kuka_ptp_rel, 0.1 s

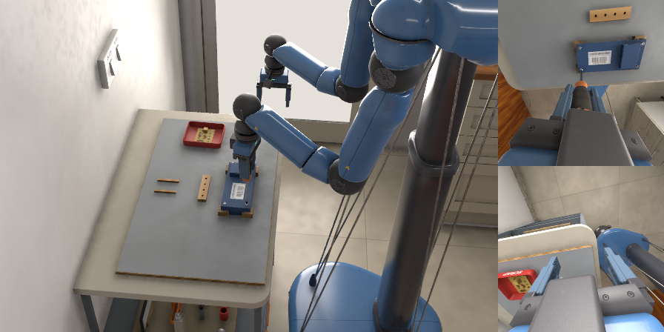R joints 46 -4 100 0 -96 49, 312 -453 102, 0 0 -100, -100 8 0, 86. L joints -35 6 105 0 -111 15, 396 -3 192, 0 0 -100, -34 -94 0, 33. Torso joints 829. Base. Camera 377 1392 1468, 1 -74 -67, -100 -1 0

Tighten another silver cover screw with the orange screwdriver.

L: PTP_REL {A1 -0.23, A2 0.19, A3 -0.25, A4 -0.35, A5 -0.14, A6 -11.93}
L: GRIP(0.0)
